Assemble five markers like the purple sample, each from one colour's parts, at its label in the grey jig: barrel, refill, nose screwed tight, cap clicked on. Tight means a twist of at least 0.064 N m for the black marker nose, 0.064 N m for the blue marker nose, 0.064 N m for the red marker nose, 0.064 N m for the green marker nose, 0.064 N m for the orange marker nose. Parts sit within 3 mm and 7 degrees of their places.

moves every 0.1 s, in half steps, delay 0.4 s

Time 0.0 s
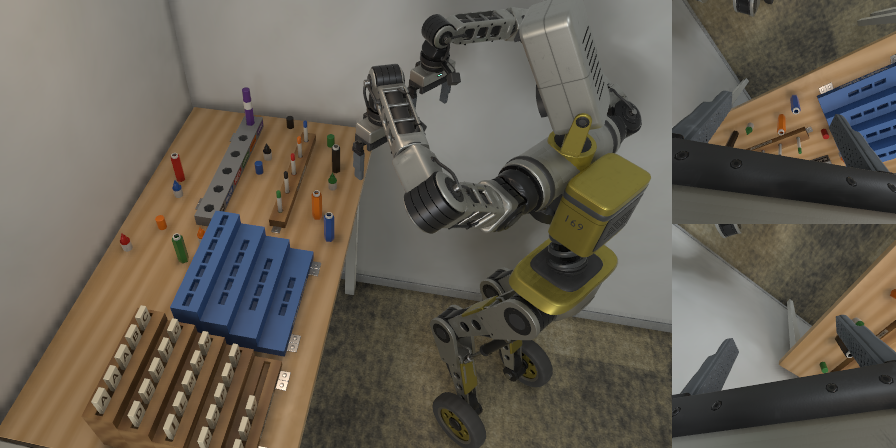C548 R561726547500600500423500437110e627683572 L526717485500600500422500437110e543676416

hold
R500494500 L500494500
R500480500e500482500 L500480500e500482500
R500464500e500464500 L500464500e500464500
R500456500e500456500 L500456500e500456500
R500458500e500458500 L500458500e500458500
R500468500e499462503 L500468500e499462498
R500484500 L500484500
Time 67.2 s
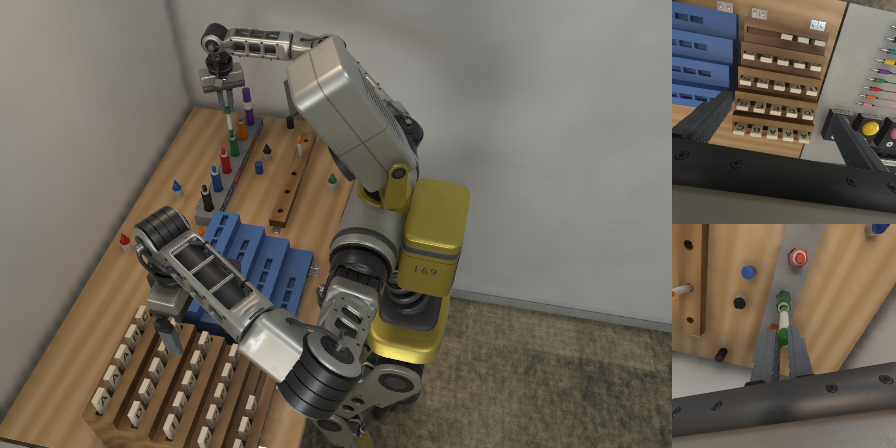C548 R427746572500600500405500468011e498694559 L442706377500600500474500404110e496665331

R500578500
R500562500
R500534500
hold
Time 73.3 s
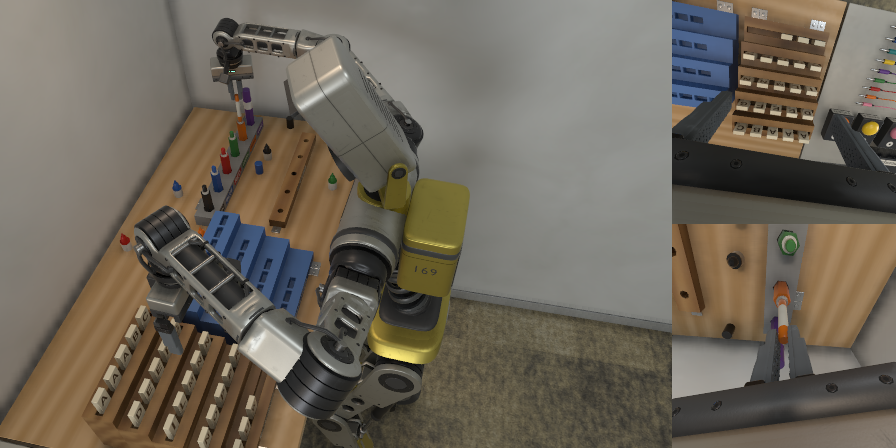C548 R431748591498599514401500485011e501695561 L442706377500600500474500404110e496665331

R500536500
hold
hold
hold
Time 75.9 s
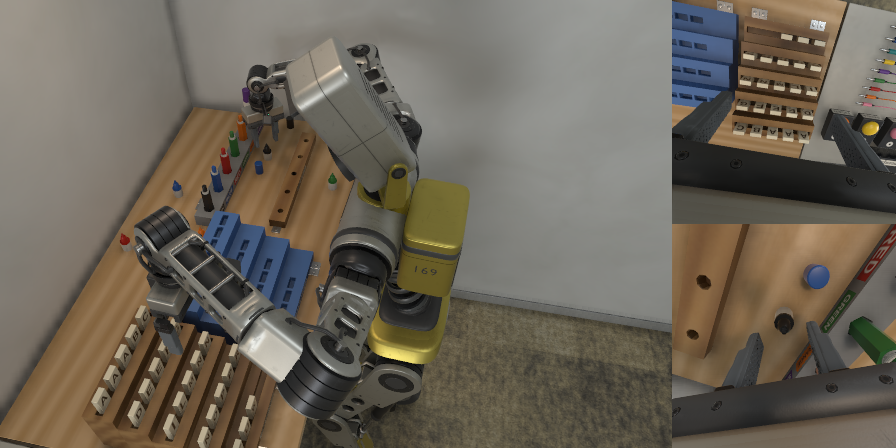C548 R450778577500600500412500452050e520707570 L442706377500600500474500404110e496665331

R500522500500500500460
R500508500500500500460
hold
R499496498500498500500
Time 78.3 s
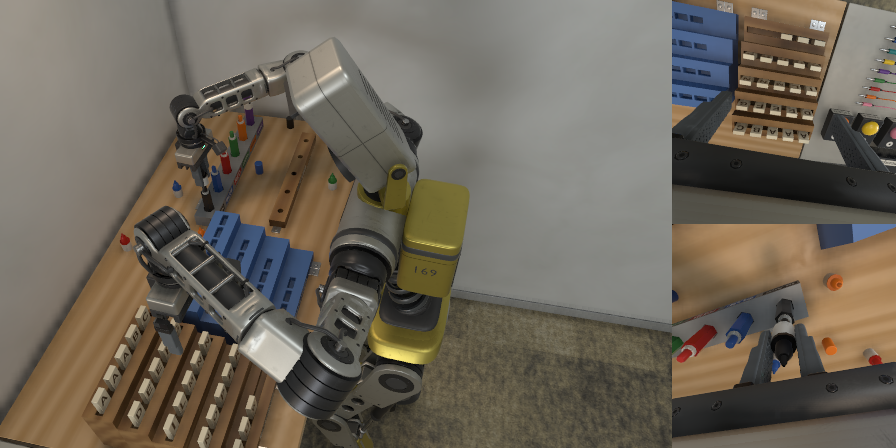C548 R416759516501600500471500404025e481697545 L442706377500600500474500404110e496665331

R498524504
R499530503
R498530501
R500524500
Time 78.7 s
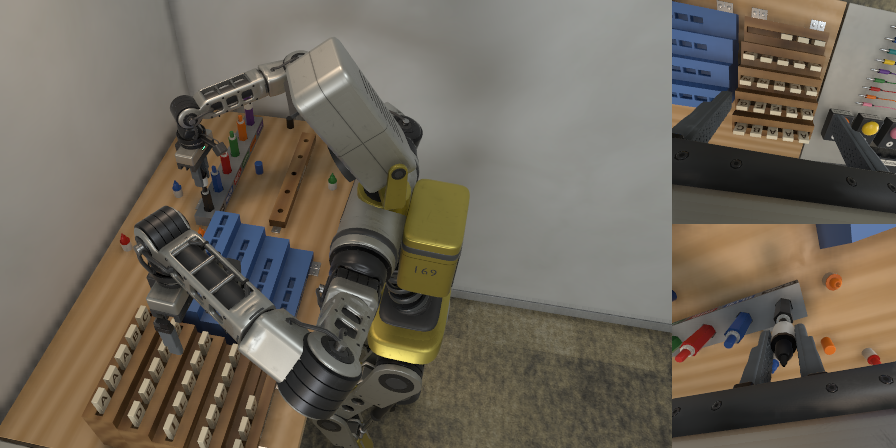C548 R416759516500600500471500404025e481697545 L442706377500600500474500404110e496665331

R500516500500508500500
R501508502500548500500
R501504502500592500500
R501504502500614500500e499492498
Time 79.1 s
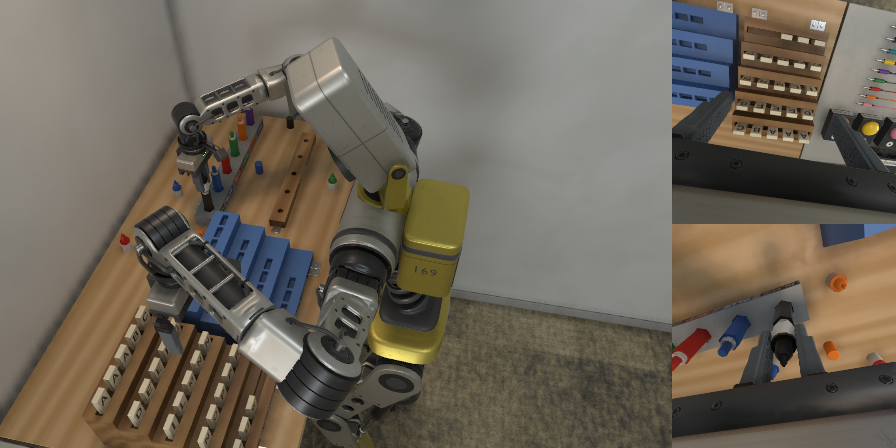C548 R415765516500600500471500404025e481700545 L442706377500600500474500404110e496665331

R501504502500618500500
R501504502500618500500
R501504502500620500500e498490497
R501504502500620500500
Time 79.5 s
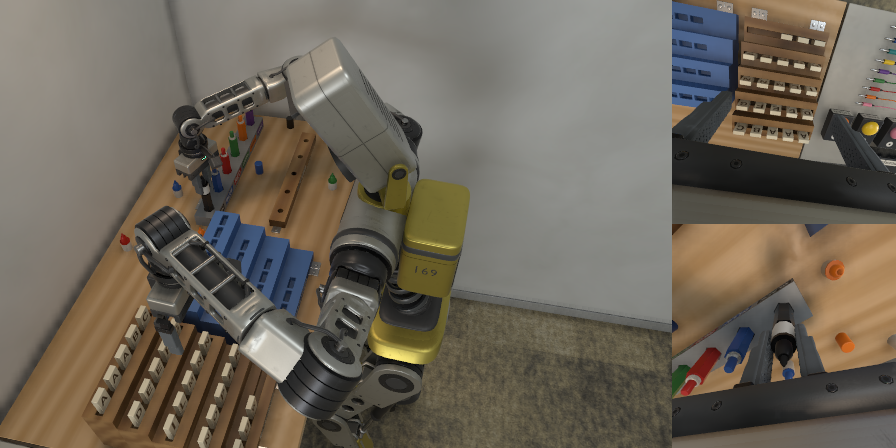C548 R415766516500600500441500420025e481701545 L442706377500600500474500404110e496665331

R501504502500620500500
R500504500500620500500
R502504499500618500500
R502504499500618500500e500486496
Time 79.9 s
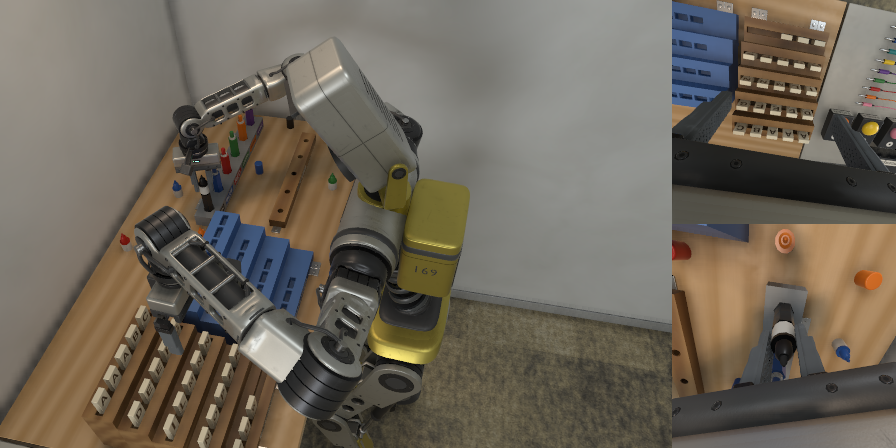C548 R415766516500600500400500494025e481698545 L442706377500600500474500404110e496665331

R501504502500620500500
R500504500500620500500
R500504500500618500500
R500504500500618500500
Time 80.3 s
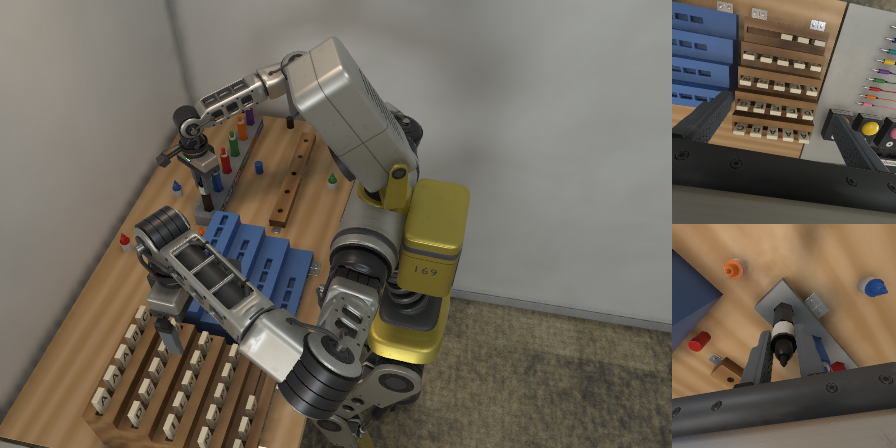C548 R415766516500600500424500566025e480697544 L442706377500600500474500404110e496665331

R500504500500620500500e497484490
R500504500500620500500
R500504500500618500500
R500504500500618500500
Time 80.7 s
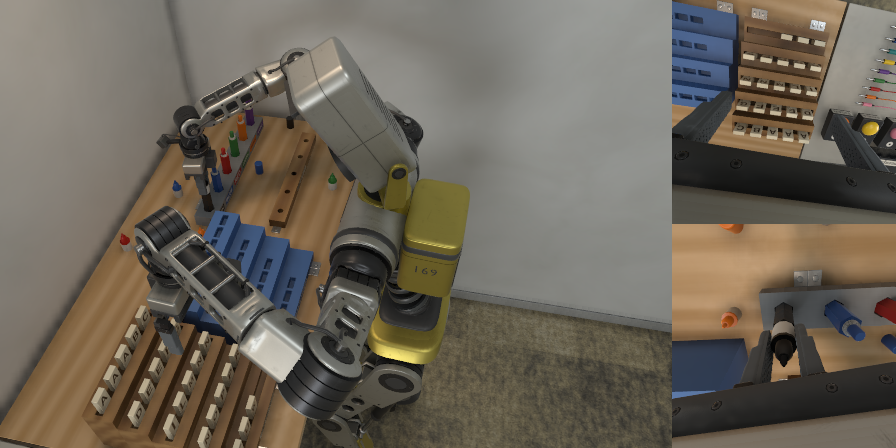C548 R415766516500600500513500599025e480694543 L442706377500600500474500404110e496665331

R500504500500620500500
R500504500499620498500
R500504500499618498500e498498497
R500504500500618500500
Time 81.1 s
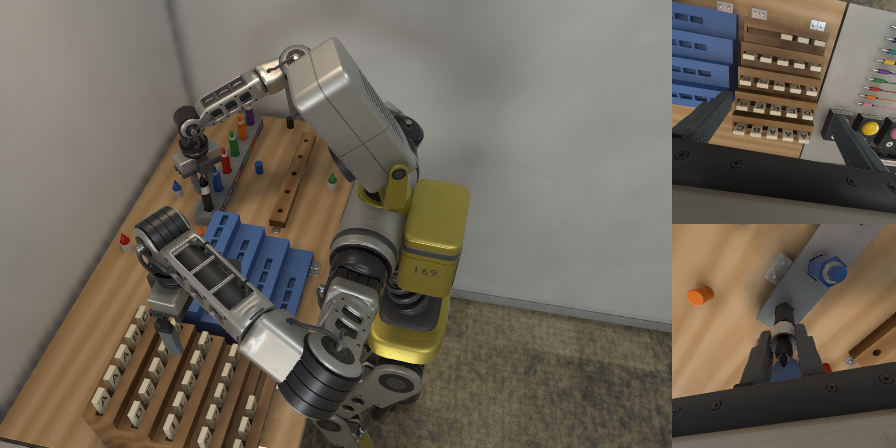C548 R415766516499600500585501553025e480691542 L442706377500600500474500404110e496665331

R500504500500612500500
R500504500500570500500
R500504500500526500500
hold
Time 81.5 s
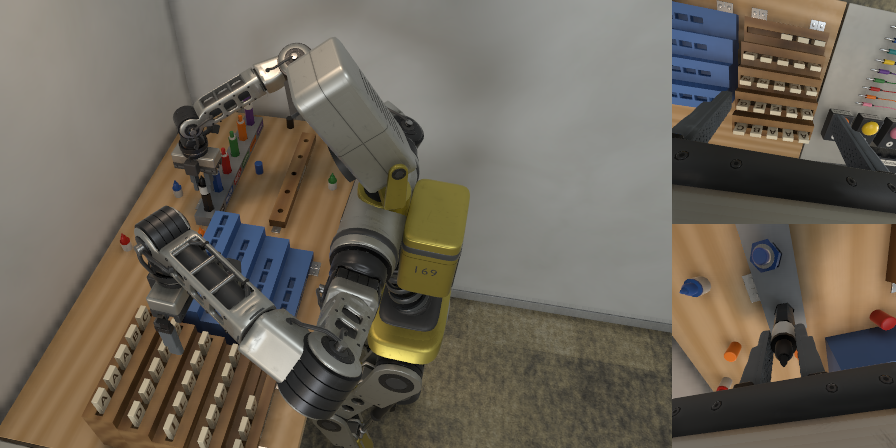C548 R415767516500600500595500469025e480689540 L442706377500600500474500404110e496665331

hold
R501504502499500498512
R501502502499492498500
R501500502500450500500
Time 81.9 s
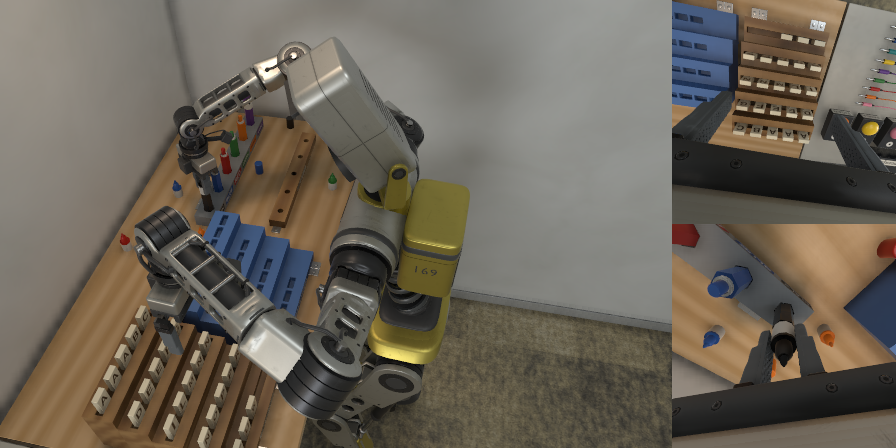C548 R415767516500600500566500425025e480688539 L442706377500600500474500404110e496665331

R500498500501406502500
R500500500500384500500
R500500500500380500500
R500500500500380500500
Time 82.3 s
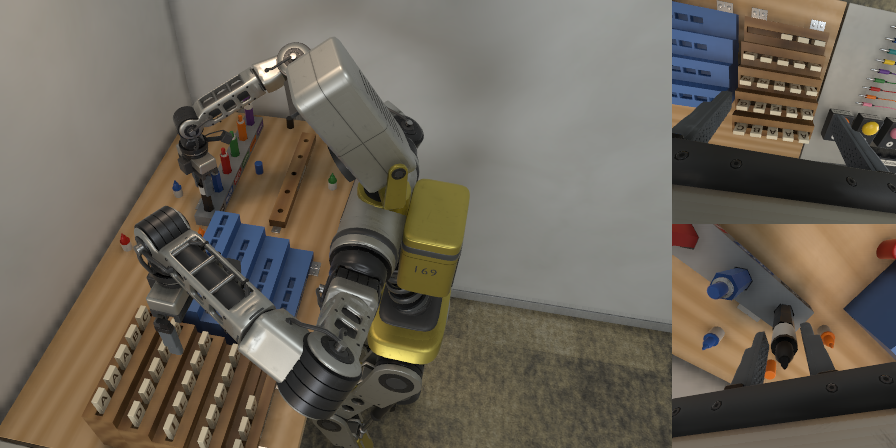C548 R415767516500600500567499426037e479688540 L442706377500600500474500404110e496665331

R500500500500380500500
R500500500500382500500
R500500500500382500500
R500500500500380500500e502504503
